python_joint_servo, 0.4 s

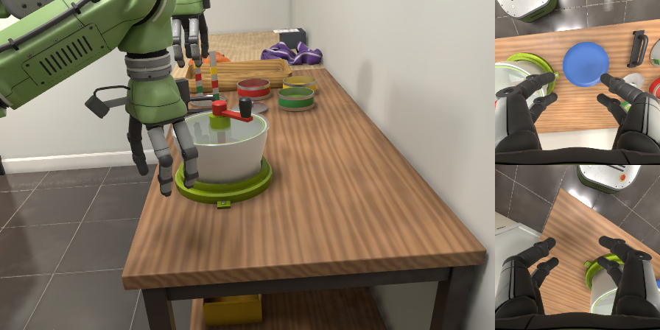R joints -10 -17 63 66 119 148 22, 470 -129 120, 0 0 -100, -29 96 0, 65, tips 18 -40 146, 18 40 147, -18 41 147, -18 -41 147. L joints 4 16 59 40 117 151 1, 595 239 208, 1 1 -100, 38 93 1, 66, tips 18 41 143, 18 -41 142, -18 -41 143, -18 41 143. Torso joints 751. Base. Camera 430 -720 410, 25 86 -44, 95 -30 -5
right.servo_j([-0.175, -0.292, 1.107, 1.155, 2.086, 2.591, 0.392])
right.gripper.move(0.065)
right.move_thumb(0.018, -0.040, 0.146)
right.move_index(0.018, 0.040, 0.147)
right.move_middle(-0.018, 0.041, 0.147)
right.move_ring(-0.018, -0.041, 0.147)
left.servo_j([0.078, 0.280, 1.027, 0.693, 2.047, 2.628, 0.018])
left.gripper.move(0.066)
left.move_thumb(0.018, 0.041, 0.143)
left.move_index(0.018, -0.041, 0.142)
left.move_middle(-0.018, -0.041, 0.143)
left.move_ring(-0.018, 0.041, 0.143)
torso.move(0.751)
base.move(0.000, 0.000, 0.000)

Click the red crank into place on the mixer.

right.servo_j([-0.175, -0.291, 1.105, 1.154, 2.086, 2.589, 0.392])
right.move_index(0.018, 0.041, 0.147)
left.servo_j([0.172, 0.283, 0.878, 0.784, 2.134, 2.511, 0.112])
left.gripper.move(0.067)
left.move_thumb(0.018, 0.040, 0.143)
left.move_middle(-0.018, -0.041, 0.142)
left.move_ring(-0.018, 0.040, 0.142)
